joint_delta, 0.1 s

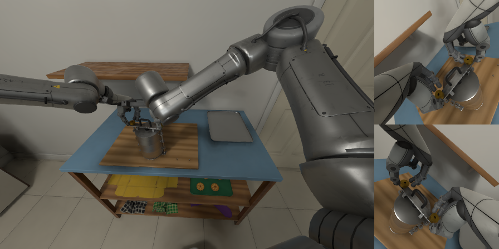R joints 113 44 -100 124 69 -76 116, 591 -7 212, 0 -1 -100, 99 -13 0, 26, tips 15 29 134, 26 71 135, 6 72 135, -11 47 60. L joints 112 63 -109 116 84 -34 40, 648 115 215, -1 1 -100, -75 66 1, 27, tips 15 -29 134, 26 -73 136, 6 -73 136, -11 -46 64. Torso joints 641. Base. Head -14 38. Camera 139 -21 553, 76 -19 -62, -24 -97 0

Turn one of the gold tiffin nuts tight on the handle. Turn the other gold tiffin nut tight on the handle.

R467558502515437631309499t500500500i500499501m500499500r500499501 L453493555537323350820501t500500500i499500500m500500500r500501505 T501 B500500500
